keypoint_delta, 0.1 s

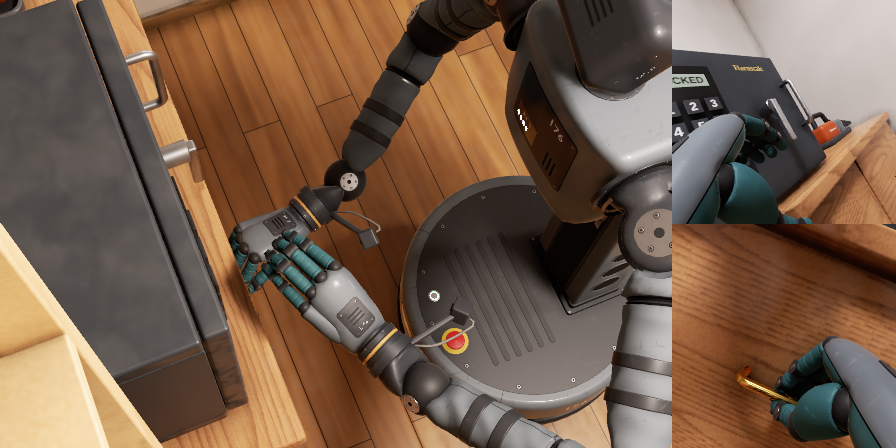R -114 1573 511, -42 72 -55, -70 -64 -30, 0, tips 16 44 123, 21 54 125, 4 48 123, -12 49 122, -27 53 110. L -24 1326 470, -57 54 62, 44 84 -32, 73, tips 15 -3 124, 21 -91 126, 4 -91 125, -12 -91 121, -28 -93 108. Camera 2126, 1 93 37, 100 -1 0

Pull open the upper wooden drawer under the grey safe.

R515496506500500498500500499t505535478i498474487m501493496r500498500l500496498 L500500500503503499499496502t500500500i500500500m500501500r500500500l500500501
